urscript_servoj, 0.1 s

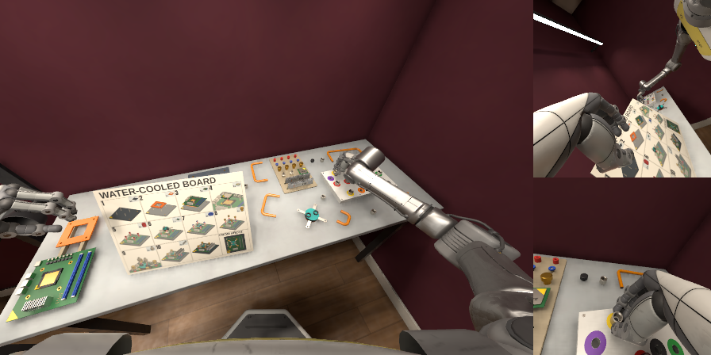R joints 33 47 -40 87 29 -54 66, 744 -348 843, 12 22 -97, 95 -32 4, 12, tips 16 33 134, 26 63 136, 7 59 134, -11 47 60. L joints -40 63 57 126 137 -70 -48, 329 448 1109, 23 -44 -87, -49 72 -49, 29, tips 15 -28 134, 26 -73 135, 7 -74 135, -11 -44 71. Torso joints 759. Base. Camera 133 1 1457, 68 -1 -73, -1 -100 0
servoj([0.5723, 0.8187, -0.7029, 1.5214, 0.5040, -0.9378, 1.1527]) # right
rq_move(226) # right
set_thumb([0.016, 0.033, 0.134]) # right
set_index([0.026, 0.063, 0.136]) # right
set_middle([0.007, 0.059, 0.134]) # right
set_ring([-0.011, 0.047, 0.060]) # right
servoj([-0.6916, 1.1003, 1.0015, 2.2035, 2.3906, -1.2292, -0.8417]) # left
rq_move(184) # left
set_thumb([0.015, -0.028, 0.134]) # left
set_index([0.026, -0.073, 0.135]) # left
set_middle([0.007, -0.074, 0.135]) # left
set_ring([-0.011, -0.044, 0.071]) # left
set_torso([0.759])
set_base([0.000, 0.000, 0.0000])

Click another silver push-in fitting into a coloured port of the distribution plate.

servoj([0.5745, 0.8241, -0.7059, 1.5207, 0.5197, -0.9289, 1.1366]) # right
rq_move(224) # right
set_index([0.026, 0.064, 0.136]) # right
set_middle([0.007, 0.060, 0.134]) # right
set_ring([-0.011, 0.046, 0.061]) # right
rq_move(183) # left
set_index([0.026, -0.073, 0.136]) # left
set_middle([0.007, -0.074, 0.136]) # left
set_base([0.000, 0.000, -0.0003])
